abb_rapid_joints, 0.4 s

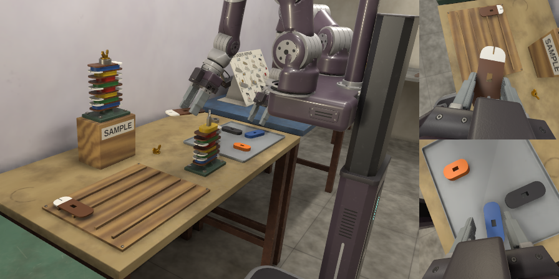R joints 38 63 10 107 -114 -31 3, 360 -289 856, 13 49 -86, 96 -28 -2, 57. L joints -9 12 30 131 87 -31 -14, 343 261 1030, 22 49 -84, 91 -41 0, 49. Torso joints 809. Base. Camera -276 1169 1347, 48 -80 -35, -84 -53 7
T_ROB_R: MoveAbsJ [37.7,62.6,9.8,106.8,-113.8,-30.7,3.0], vmax, fine, tool0;
T_ROB_R: g_MoveTo 56.7;
T_ROB_L: MoveAbsJ [-8.8,12.1,29.5,130.7,86.7,-31.2,-14.3], vmax, fine, tool0;
T_ROB_L: g_MoveTo 48.8;
Set_torso [808.6];
Set_base [0.0,0.0,0.0];

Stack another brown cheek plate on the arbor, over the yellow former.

T_ROB_R: MoveAbsJ [40.3,64.4,8.6,104.5,-117.1,-30.8,5.1], vmax, fine, tool0;
T_ROB_L: MoveAbsJ [-27.4,26.8,15.3,122.7,127.9,-39.2,-22.6], vmax, fine, tool0;
T_ROB_L: g_MoveTo 38.8;
